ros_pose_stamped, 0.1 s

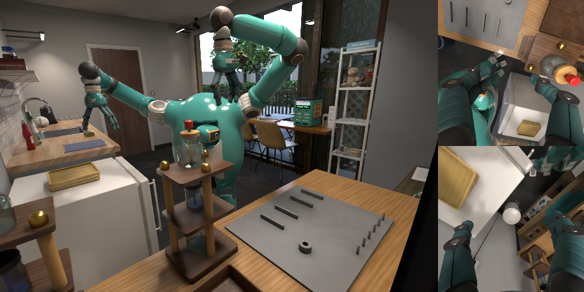R 249 -421 1157, 0 -1 -100, 0 100 -1, 126, tips 0 -75 146, 12 74 147, -12 74 147. L 368 152 1264, -1 2 -100, 87 -50 -2, 64, tips 0 41 145, 12 -40 147, -12 -40 147. Base. Camera 1083 230 1315, -95 -15 -28, -14 99 -5
right_pose: {position: {x: 0.2491, y: -0.4209, z: 1.1573}, orientation: {x: -0.001, y: -1.000, z: 0.003, w: 0.000}}
right_gripper: {position: 0.1261}
right_thumb: {thumb_x: 0.0000, thumb_y: -0.0749, thumb_z: 0.1456}
right_index: {index_x: 0.0115, index_y: 0.0736, index_z: 0.1467}
right_middle: {middle_x: -0.0115, middle_y: 0.0736, middle_z: 0.1467}
left_pose: {position: {x: 0.3680, y: 0.1524, z: 1.2641}, orientation: {x: -0.865, y: -0.502, z: -0.003, w: 0.012}}
left_gripper: {position: 0.0637}
left_thumb: {thumb_x: 0.0000, thumb_y: 0.0412, thumb_z: 0.1455}
left_index: {index_x: 0.0115, index_y: -0.0397, index_z: 0.1465}
left_middle: {middle_x: -0.0115, middle_y: -0.0396, middle_z: 0.1467}
base: {forward: 0.0000, left: 0.0000, turn_left: 0.000}

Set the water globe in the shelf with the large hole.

finished: true
